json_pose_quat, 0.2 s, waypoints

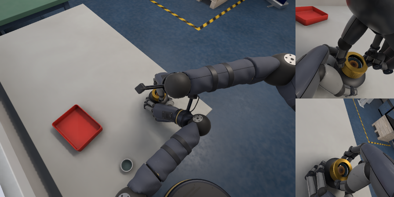R 624 -68 914, 0 0 -100, 88 -48 0, 52, tips 16 13 124, 24 81 126, 6 81 125, -10 40 64, -21 39 58. L 616 -63 871, 70 -40 -59, -50 -87 0, 78, tips 15 1 124, 24 -93 125, 6 -92 126, -10 -43 56, -22 -42 51. Camera 376 189 1458, 40 -32 -86, -59 -81 3
{"right": {"position": [0.624, -0.068, 0.914], "rotation": [0.002, -0.859, -0.511, -0.001], "gripper": 0.052, "thumb": [0.016, 0.013, 0.124], "index": [0.024, 0.081, 0.126], "middle": [0.006, 0.081, 0.125], "ring": [-0.010, 0.040, 0.064], "little": [-0.021, 0.039, 0.058]}, "left": {"position": [0.616, -0.063, 0.871], "rotation": [0.118, 0.861, -0.231, 0.437], "gripper": 0.078, "thumb": [0.015, 0.001, 0.124], "index": [0.024, -0.093, 0.125], "middle": [0.006, -0.092, 0.126], "ring": [-0.010, -0.043, 0.056], "little": [-0.022, -0.042, 0.051]}}

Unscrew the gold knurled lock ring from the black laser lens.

{"right": {"rotation": [0.003, -0.713, -0.701, -0.001], "gripper": 0.037, "thumb": [0.018, 0.051, 0.114], "index": [0.022, 0.061, 0.122], "middle": [0.005, 0.062, 0.120], "ring": [-0.010, 0.040, 0.062], "little": [-0.021, 0.039, 0.057]}, "left": {"rotation": [0.119, 0.861, -0.231, 0.437], "gripper": 0.064, "thumb": [0.018, -0.045, 0.118], "index": [0.022, -0.066, 0.124], "middle": [0.006, -0.071, 0.123], "ring": [-0.011, -0.042, 0.056]}}
